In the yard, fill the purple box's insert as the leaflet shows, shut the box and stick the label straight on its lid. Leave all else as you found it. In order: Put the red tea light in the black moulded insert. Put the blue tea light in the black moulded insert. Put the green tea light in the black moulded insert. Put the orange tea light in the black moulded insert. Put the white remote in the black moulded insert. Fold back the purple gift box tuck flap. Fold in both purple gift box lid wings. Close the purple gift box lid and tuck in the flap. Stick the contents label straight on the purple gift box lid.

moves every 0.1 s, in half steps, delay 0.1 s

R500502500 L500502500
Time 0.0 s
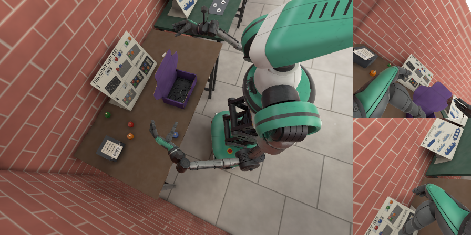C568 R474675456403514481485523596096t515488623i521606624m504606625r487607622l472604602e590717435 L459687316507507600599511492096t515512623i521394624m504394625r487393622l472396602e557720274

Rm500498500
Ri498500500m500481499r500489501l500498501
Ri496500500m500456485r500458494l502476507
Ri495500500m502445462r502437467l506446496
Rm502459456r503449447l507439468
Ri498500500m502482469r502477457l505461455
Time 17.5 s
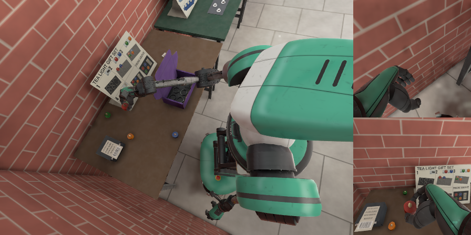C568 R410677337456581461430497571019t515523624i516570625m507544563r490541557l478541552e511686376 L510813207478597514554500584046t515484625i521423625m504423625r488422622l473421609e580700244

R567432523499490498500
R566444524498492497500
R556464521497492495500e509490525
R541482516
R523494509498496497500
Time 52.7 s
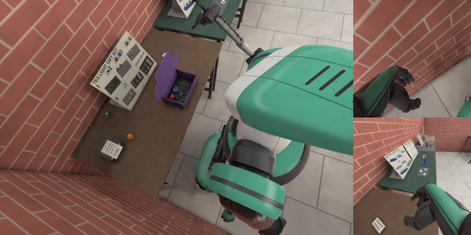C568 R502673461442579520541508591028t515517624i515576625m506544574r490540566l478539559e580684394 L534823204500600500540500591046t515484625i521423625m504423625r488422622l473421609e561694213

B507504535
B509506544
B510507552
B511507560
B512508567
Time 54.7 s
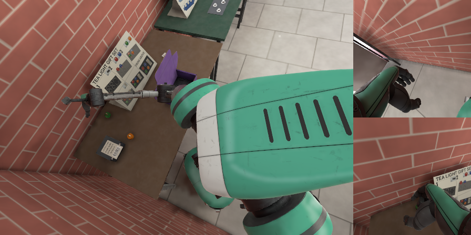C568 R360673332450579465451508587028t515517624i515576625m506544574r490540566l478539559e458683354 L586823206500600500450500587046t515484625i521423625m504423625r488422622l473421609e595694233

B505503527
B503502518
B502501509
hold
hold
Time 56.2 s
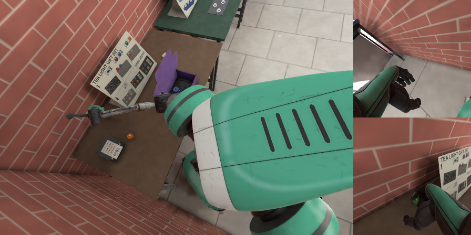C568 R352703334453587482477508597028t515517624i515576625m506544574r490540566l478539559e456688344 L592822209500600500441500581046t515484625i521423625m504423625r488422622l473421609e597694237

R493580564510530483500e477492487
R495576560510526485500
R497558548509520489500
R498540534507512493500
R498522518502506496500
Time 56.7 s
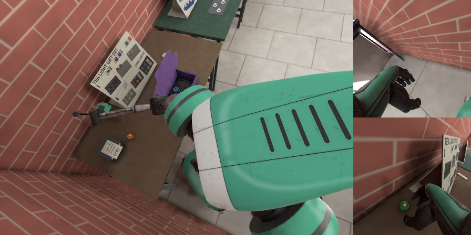C568 R351723350465594500503501600028t515517624i515576625m506544574r490540566l478539559e451687341 L592823209500600500441500581046t515484625i521423625m504423625r488422622l473421609e597694237

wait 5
R500502498
hold
hold
hold
R493518505t500496500i500504500
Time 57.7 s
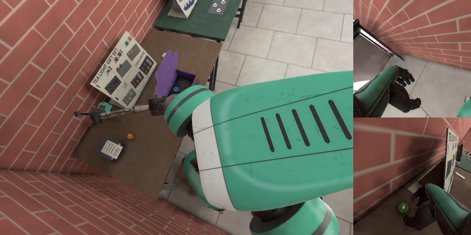C568 R351726352466594502505500600028t515517624i515576625m506544574r490540566l478539559e450687340 L592823209500600500441500581046t515484625i521423625m504423625r488422622l473421609e597694237

R487534511500500502500
R483550512
R483558512
R487554509
R492540503
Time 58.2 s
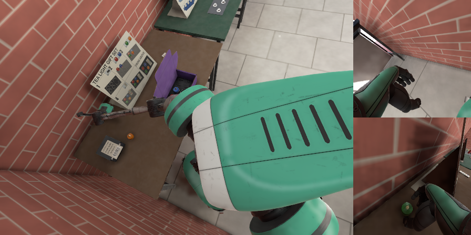C568 R348733355466594502505500600033t515514624i515580625m506544574r490540566l478539559e448686337 L592823209500600500441500581046t515484625i521423625m504423625r488422622l473421609e597694237

R496522500
hold
hold
hold
Rt500504500i500497500
Rt500509500i500492500
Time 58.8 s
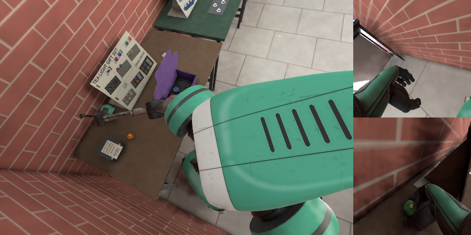C568 R346740355465594502505500600033t515513624i515580625m506544574r490540566l478539559e447686335 L592823209500600500441500581046t515484625i521423625m504423625r488422622l473421609e597694237

Rt500504500i500494500
Rt500505500i500496500m500500499r500500499
Rt499500500i500498500m500500501r500500501
Rt500503500i500495500m500500501
Rt500504500m500500501r500500501
hold
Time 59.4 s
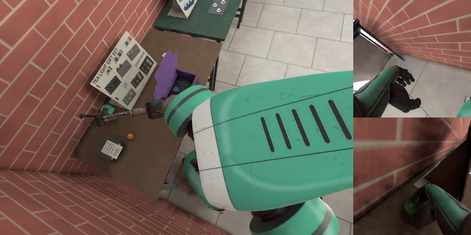C568 R346740355465594502505500600023t515520624i515573625m506544574r490540566l478539559e447686335 L592823209500600500441500581046t515484625i521423625m504423625r488422622l473421609e597694237

Rt500501500
Rt500506499i500492498m500500498r500500498l501500499
Rt501511498i501487497m500500497r500500497l501500497
Rt501512497m500500497r500500497
R500498500t501514497i502487497m500500497r500500497l501500497
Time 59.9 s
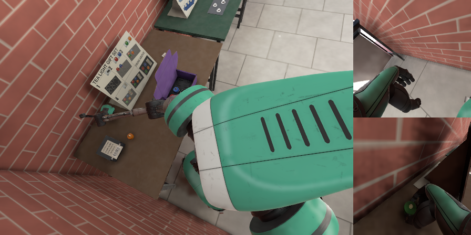C568 R346740355465594502505500600020t515522624i515570625m506544573r490540566l479539559e447686335 L592823209500600500441500581046t515484625i521423625m504423625r488422622l473421609e597694237

R500480500m500500497r500500497l501501497
R500456498m500500497r500500497
R503430488500492500500m500500497r500500497l500500498
R507412477500482500500m500500497r500501497l500500498e516494536
R514402467500474502500e525494543
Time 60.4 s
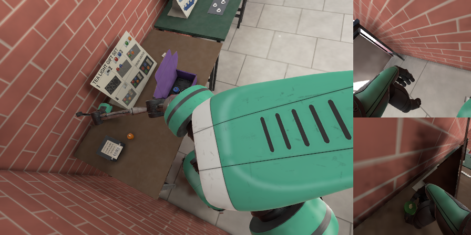C568 R346733355465594501505500600019t515522624i515569625m506544569r490540561l479540554e448686338 L592823209500600500441500581046t515484625i521423625m504423625r488422622l473421609e597694237

R520402464500468504500m500500497r500501498l500501498e529494543
R524408464500462504500
R526416465500460504500m500501497r500501498l500501499
R526422465502460504500
R528426467501462506500
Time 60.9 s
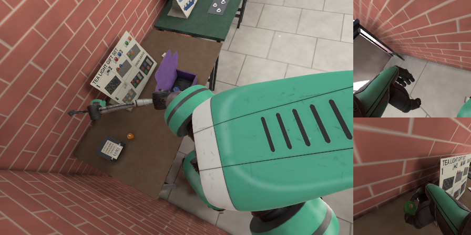C568 R351708346463593492477500597019t515522624i515569625m506544564r490541558l479541552e455685348 L592823209500600500441500581046t515484625i521423625m504423625r488422622l473421609e596694237

R530432469499462506500r499501499l500501500
R529438471500460504500e525494525
R531442471502460504500e524494523
R532442469501462506500e520496518
R532446467502462504500
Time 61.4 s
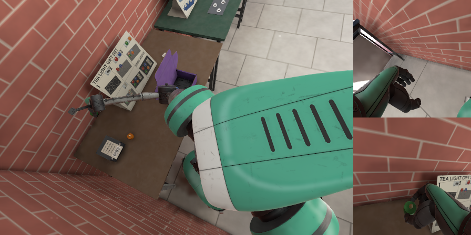C568 R359687336464591478442497581019t515522624i515569625m506545563r490542556l478542551e462684355 L592823209500600500441500581046t515484625i521423625m504423625r488422622l473421609e596694237

R534448468502462504500
R534450469500462504500
R536452468500462504500
R536454466500460502500
R538456464500460502500
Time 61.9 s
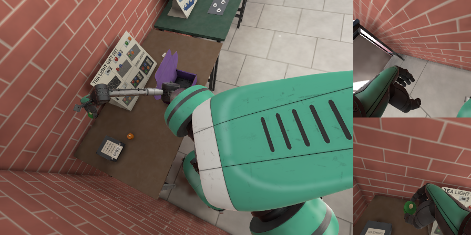C568 R369673327470589467418493556019t515522624i515569625m506545563r490542556l478542551e466684357 L592823209500600500441500581046t515484625i521423625m504423625r488422622l473421609e597694237

R539456460500462502500
R541458458500462500500
R543462454500462498500e487486507
R545468453498460496500
R546472449496460496500
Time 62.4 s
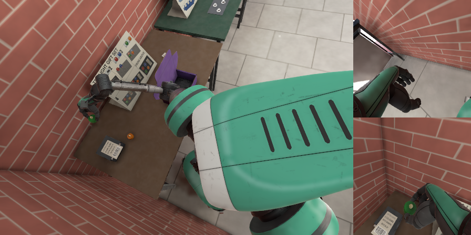C568 R379662318481589459404492527019t515522624i515569625m506545563r490542556l478542551e464682358 L592823209500600500441500581046t515484625i521423625m504423625r488422622l473421609e597694237

R546476447495462493500
R549484443497462494500
R549494443497462494500
R546504445497464492500
R540510450497466492500
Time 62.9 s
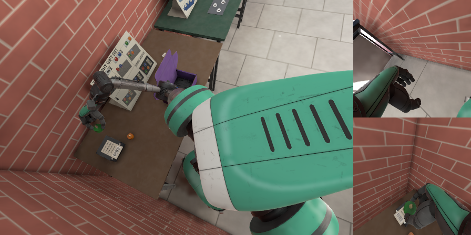C568 R393655302502589454401496489019t515522624i515569625m506545563r490542556l478542551e460681357 L592823209500600500441500581046t515484625i521423625m504423625r488422622l473421609e596694237

R530514461498474496500
R519514474500482498500
R509510487500490498500
hold
hold
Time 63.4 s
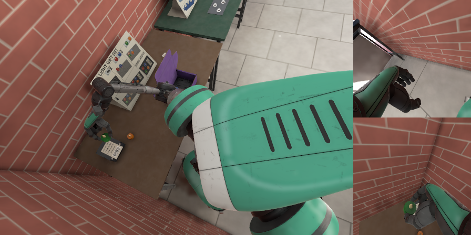C568 R401657293515588455405500468019t515522624i515569625m506545563r490542556l478542551e459681356 L592823209500600500441500581046t515484625i521423625m504423625r488422622l473421609e596694237

R500502500
hold
B498499494
B494498482
B489496469
B484495457
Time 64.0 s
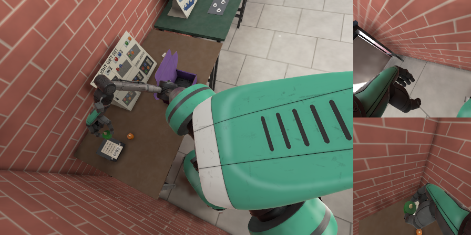C568 R403658298514588454404500472019t515522624i515569625m506545563r490542556l478542551e462681358 L590823208500600500444500583046t515484625i521423625m504423625r488422622l473421609e596694236

B480493446
B477493437
B475492430
B473492425
B472491422
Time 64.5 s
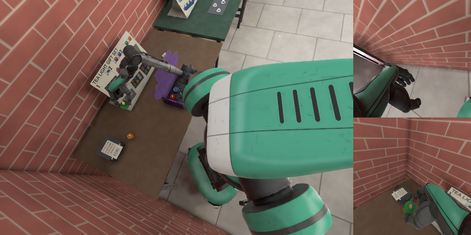C568 R418658331504588452400500491019t515522624i515569625m506545563r490542556l478542551e489681379 L585822206500600500461500592046t515484625i521423625m504423625r488422622l473421609e595694232

B472491422
Rt500513497 B473491425
B474492430
B477493436
B480494445
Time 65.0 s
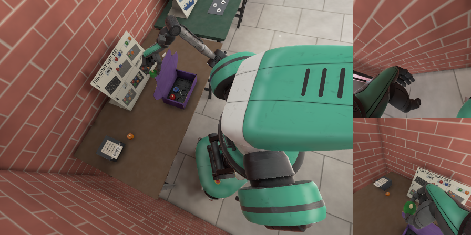C568 R449657371491588453402500518019t515523624i515569625m506545563r490542556l478542551e531681397 L575822205500600500487500599046t515484625i521423625m504423625r488422622l473421609e593694227

B484495456
B489496468
B494497481
hold
hold
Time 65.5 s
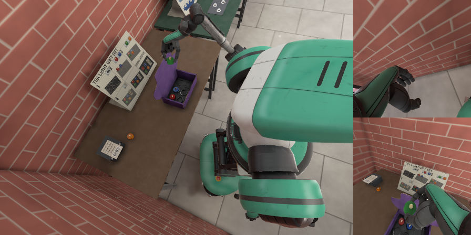C568 R470657387484588455405499533019t514523624i515569625m506545563r490542556l478542551e554681402 L570823205500600500502500600046t515484625i521423625m504423625r488422622l473421609e591694224

hold
hold
hold
hold
hold
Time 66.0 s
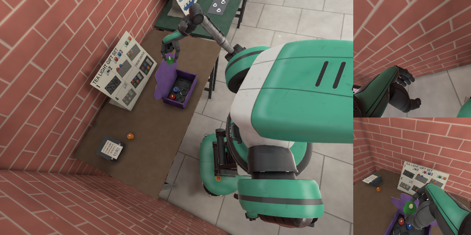C568 R470657387484588455405500533019t514523624i515569625m506545563r490542556l478542551e554681402 L570823205500600500502500600046t515484625i521423625m504423625r488422622l473421609e591694224

hold
R502522496502494499500
R505544492503486501500
R505566485504476500500
R506580480504470500500
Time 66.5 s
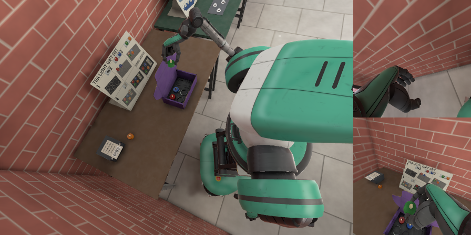C568 R470663386487588455403499526019t514523624i515569625m506545563r490542556l478542551e556683400 L570823205500600500502500600046t515484625i521423625m504423625r488422622l473421609e591694224

R509594476504468500500
R509600476504470500500
R506602475504472500500
R503602475505472501500
R502602476510470501500
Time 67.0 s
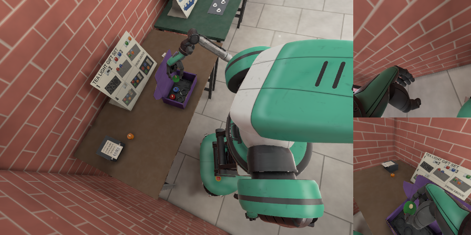C568 R473688380500590457400499498019t514523624i515569625m506545563r490542556l478542551e565691390 L570823205500600500502500600046t515484625i521423625m504423625r488422622l473421609e591694224

R498602478512470500500
R495596480512474500500
R492588484510478501500
R494570490505486501500
R496550493503494501500
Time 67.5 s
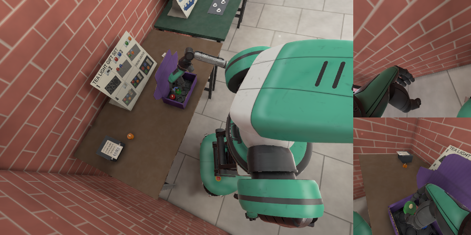C568 R472713375509594466403500474019t514523624i515569625m506545563r490542556l478542551e569693386 L570823205500600500502500600046t515484625i521423625m504423625r488422622l473421609e591694224

R498526497
R499510498
hold
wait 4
R501500502
hold
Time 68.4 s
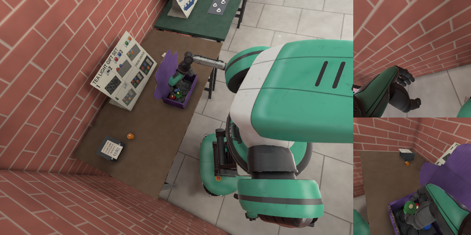C568 R472718374509594467404500473019t514523624i515569625m506545563r490542556l478542551e570694385 L570823205500600500502500600046t515484625i521423625m504423625r488422622l473421609e591694224

R501502502
hold
hold
R499520498
R499542498
R499560498t502513497
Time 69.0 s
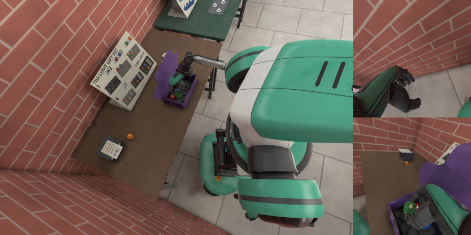C568 R472718375509594467404500473019t514523624i515569625m506545563r490542556l478542551e570694385 L570823205500600500502500600046t515484625i521423625m504423625r488422622l473421609e591694224

R499568498
R499560498500498500500
R500544500
R500524500
hold
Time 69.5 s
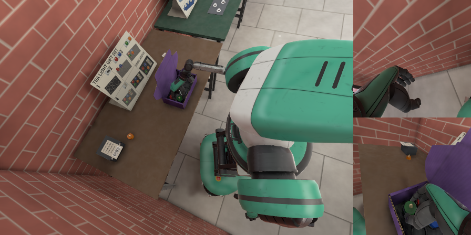C568 R472734374510594467404500472019t515523624i515569625m506545563r490542556l478542551e571695382 L570823205500600500502500600046t515484625i521423625m504423625r488422622l473421609e591694224

hold
hold
R498502501500502500500
R498504501
R498506501502502499500
R500510500
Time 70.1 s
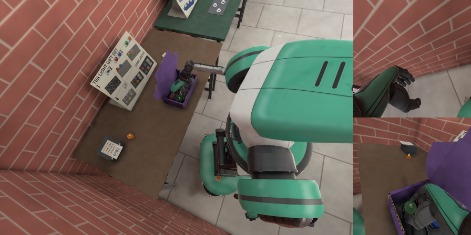C568 R472735374509594467404500473019t515523624i515569625m506545563r490542556l478542551e571696381 L570823205500600500502500600046t515484625i521423625m504423625r488422622l473421609e591694224

R500510500
R500512500
R500512500
R500512500
R500514500
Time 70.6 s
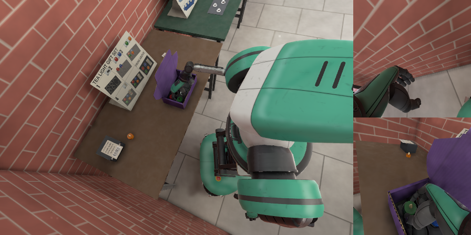C568 R472737374509594468404501474019t515522624i515569625m506545563r490542556l478542551e571696381 L570823205500600500502500600046t515484625i521423625m504423625r488422622l473421609e591694224

R500502500
hold
hold
hold
hold
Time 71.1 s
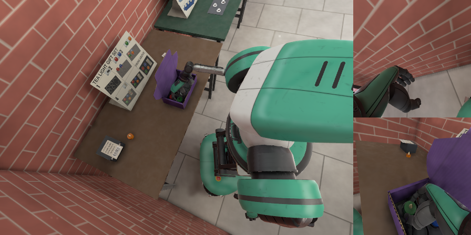C568 R471737374509594467404501474019t516522624i516569625m506545563r490542556l478542551e571696381 L570823205500600500502500600046t515484625i521423625m504423625r488422622l473421609e591694224

hold
R500496500t499514497
R500490500
hold
R500498500
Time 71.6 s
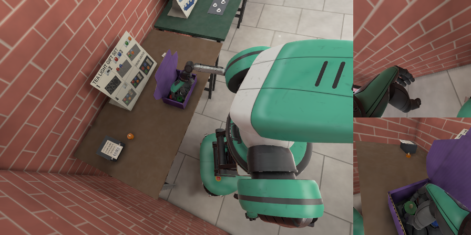C568 R472736374510594468404501474019t514522624i515569625m506545563r490542556l478542551e571696381 L570823205500600500502500600046t515484625i521423625m504423625r488422622l473421609e591694224

hold
hold
R500502500
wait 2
Rt502513497
R499504498499500503500
R497506499
R497510499
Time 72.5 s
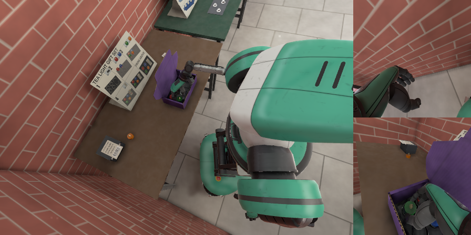C568 R472735374509594468404500474019t514522624i515569625m506545563r490542556l478542551e571696381 L570823205500600500502500600046t515484625i521423625m504423625r488422622l473421609e591694224

R500512500
R500512500
R500512500
R500502500
hold
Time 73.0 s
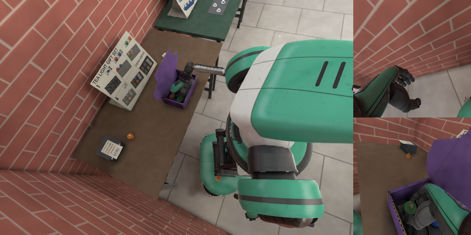C568 R471737374508594467404499474019t515522624i516569625m506545563r490542556l478542551e571696380 L570823205500600500502500600046t515484625i521423625m504423625r488422622l473421609e591694224

hold
hold
hold
hold
Rt501512498i501489498
Rt500506499i500495499
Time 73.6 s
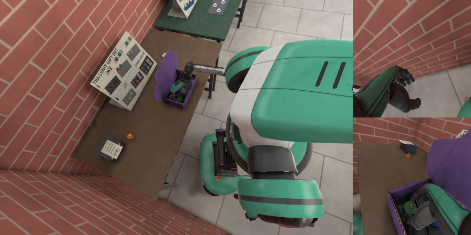C568 R471737374508594467404499474019t515522624i515569625m506545563r490542556l478542551e571696381 L570823205500600500502500600046t515484625i521423625m504423625r488422622l473421609e591694224

Rt500499500i501500500
Rt500499500i500501500
Rt500498500i500501500
Rt500498500i500502500
Rt500496500i500504500
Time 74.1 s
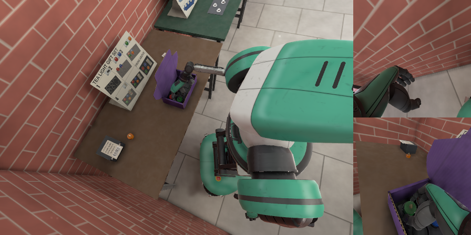C568 R471737374508594467404499474022t515520624i515571625m506545563r490542556l478542551e571696381 L570823205500600500502500600046t515484625i521423625m504423625r488422622l473421609e591694224

Ri500504500
Rt500499500i500503500m500500501r500500501l500500501
Ri500502500m500499505r500500503l501498503
Rm500500506r500499503l500499503
Rt500499500m500500506r500498506l501498505
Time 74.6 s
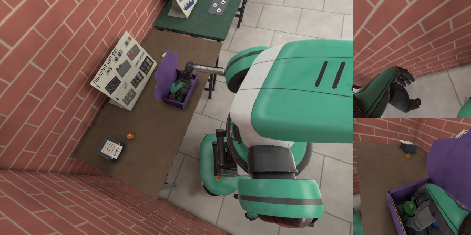C568 R471737374508594467404499474027t515517624i515575625m506544564r490542557l478541552e571696381 L570823205500600500502500600046t515484625i521423625m504423625r488422622l473421609e591694224

Ri500501500m500500506l500499503
Rm500499505r500500504
Rr500500502l500500502
Rm500500502r500500502
R500488500r500500502
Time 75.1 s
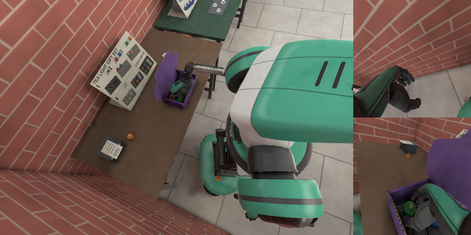C568 R471737374508594467404499474028t515517624i515577625m506543573r490541564l478539557e571696381 L570823205500600500502500600046t515484625i521423625m504423625r488422622l473421609e591694224

R500468500l501500501
R500452500r500500501l501500501
R502444499
R499436494l500500501
R496430486
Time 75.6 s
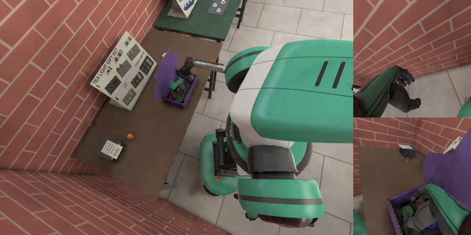C568 R471726374508594468404499474028t515517624i515577625m506544574r490541566l479539559e571695383 L570823205500600500502500600046t515484625i521423625m504423625r488422622l473421609e591694224

R489428467496500498500
R480430444493504497500
R473436428488506496500
R468442421484510493500
R461448421480512491500
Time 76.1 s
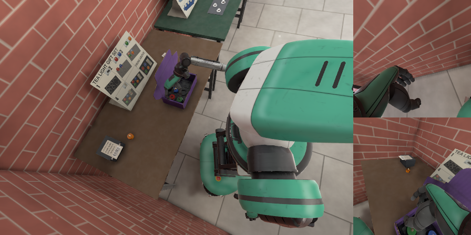C568 R467707361510592462403500477028t515517624i515577625m506544574r490541566l478539560e564694386 L570823205500600500502500600046t515484625i521423625m504423625r488422622l473421609e591694224

R457454421480516491500
R446464423482520494500e434518477
R437474423486526499500
R429486429490530503500
R423500435494534506500
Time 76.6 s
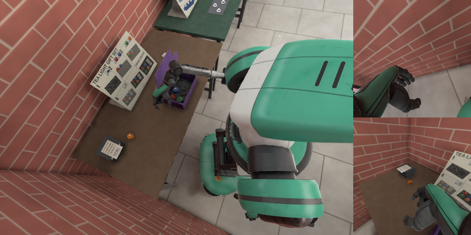C568 R452696340506585447400503495029t515517624i515577625m506544574r490541566l478539560e547698383 L570823205500600500502500600046t515484625i521423625m504423625r488422622l473421609e591694224

R416512443496536505500
R413518450498536504500
R410528456498536504500
R408536460498538504500
R410544468499536503500
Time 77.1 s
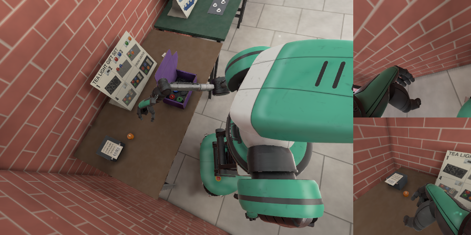C568 R429700326487583446403501526029t515516624i515577625m506544574r490541566l478539560e532701370 L570823205500600500502500600046t515484625i521423625m504423625r488422622l473421609e591694224

R413552473500532504500e457496456
R417562483499528503500e460490473
R420572492499524503500e459484487
R428576501499520503500e463484492
R438578510499516503500e466482502
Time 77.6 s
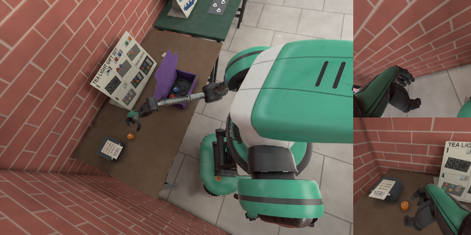C568 R406714320472582450413500549029t515516624i515577625m506544574r490541566l478539560e520699360 L570823205500600500502500600046t515484625i521423625m504423625r488422622l473421609e591694224

R453568512501510502500e473484505
R469552514500506500500
R486534511
hold
R499506503
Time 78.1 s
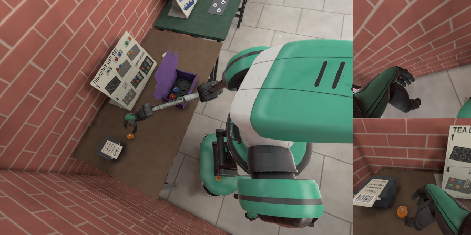C568 R397727322469582452416501555029t515516624i515577625m506544574r490541566l478539560e514696360 L570823205500600500502500600046t515484625i521423625m504423625r488422622l473421609e591694224

hold
R500504500
hold
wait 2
R494516490t500497500i500504500
R488530479e485492490
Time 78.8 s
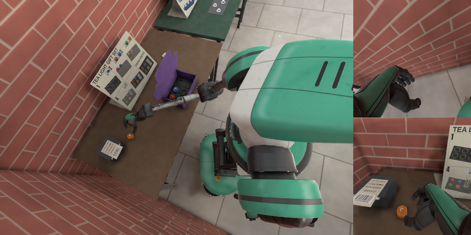C568 R397727322469582452416500555029t515516624i515577625m506544574r490541566l478539560e514696359 L570823205500600500502500600046t515484625i521423625m504423625r488422622l473421609e591694224

R482544471501502502500e476484496
R480552475e473482498
R486550481e478488490
R491538489
R496520493
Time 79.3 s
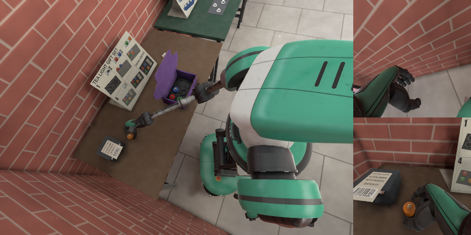C568 R392739316468582452417500556033t515514624i515580625m506544574r490541566l478539560e508692357 L570823205500600500502500600046t515484625i521423625m504423625r488422622l473421609e591694224

hold
R500502500
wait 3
Rt500506500i500494500
Rt500512500i500489500
Rt500502500i500499500
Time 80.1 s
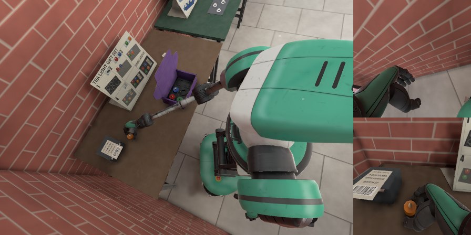C568 R392740316468582453417499556032t515515624i515579625m506544574r490541566l478539560e508692356 L570823205500600500502500600046t515484625i521423625m504423625r488422622l473421609e591694224

Rt500506499i500495499m500500499r500500499l501500499
Rt500501500i500496500m499500500r500499500l501500500
Ri500496500
Rt500498500i500501500
Rt500504499i500497499m500500499r500500499l500500499
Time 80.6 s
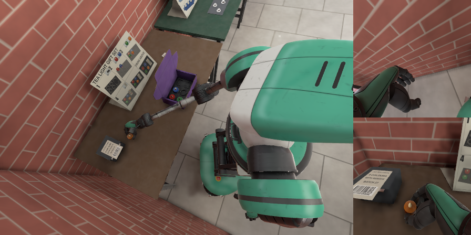C568 R392740316468582453417499556021t515522624i515572625m506544574r490540566l479539559e508692356 L570823205500600500502500600046t515484625i521423625m504423625r488422622l473421609e591694224

Rt501509498i501491498m501500497r500500497l500500497
Rt501513498i501488498
R500492500m500500497r500500497l501500497
R502472499i501489498m500500497r500500497
R513452499i501488497m500500497l501501498
